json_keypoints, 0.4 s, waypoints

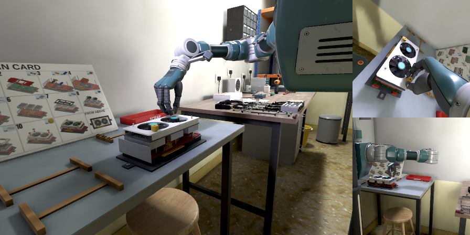R 409 -121 100, -1 0 -100, 23 97 0, 11, tips 15 32 124, 23 58 125, 6 58 125, -10 43 56, -22 42 51. Base. Camera 99 415 213, 47 -86 -22, -88 -47 -3
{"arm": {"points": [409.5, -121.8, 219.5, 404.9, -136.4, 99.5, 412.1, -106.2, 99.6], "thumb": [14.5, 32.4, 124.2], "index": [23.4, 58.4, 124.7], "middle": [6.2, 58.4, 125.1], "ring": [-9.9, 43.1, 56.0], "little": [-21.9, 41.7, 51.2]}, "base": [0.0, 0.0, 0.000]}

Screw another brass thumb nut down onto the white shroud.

{"arm": {"points": [409.1, -121.4, 216.9, 400.6, -127.4, 96.9, 415.1, -113.6, 96.9], "thumb": [15.8, 43.0, 120.7], "index": [23.1, 55.4, 123.8], "middle": [5.6, 53.9, 123.2], "ring": [-10.0, 43.3, 55.7], "little": [-21.5, 41.7, 51.2]}, "base": [0.2, 0.1, 0.000]}
